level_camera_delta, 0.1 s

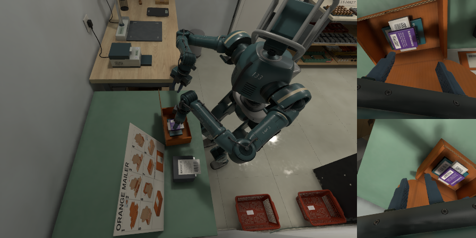R 22 700 667, -25 97 -4, 80 18 -57, 31. L 31 741 469, -20 98 7, -27 1 -96, 78. Base. Camera 901, 4 84 54, 100 -5 0

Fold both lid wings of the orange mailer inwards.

R493497499499493498500 L505477474502531503496 B500500500
